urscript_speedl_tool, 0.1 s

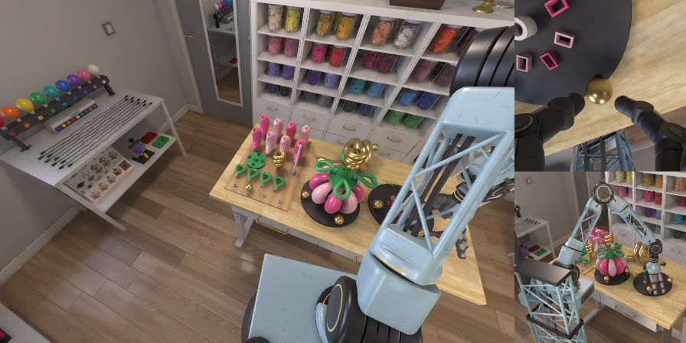R 674 753 297, -9 99 -14, 61 -6 -79, 36, tips 0 -31 175, 30 120 161, 0 28 178, -30 124 157. Base. Camera 849, 0 79 61, 100 0 0

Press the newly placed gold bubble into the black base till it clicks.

speedl(in_tool([-0.001, 0.001, -0.015, 0.02, 0.17, 0.01]), a=5)
rq_move(207)
set_thumb([0.000, 0.009, 0.000])
set_index([0.000, 0.000, 0.000])
set_middle([0.000, -0.009, 0.000])
set_ring([0.000, 0.000, 0.000])
set_base([0.000, 0.000, 0.00])
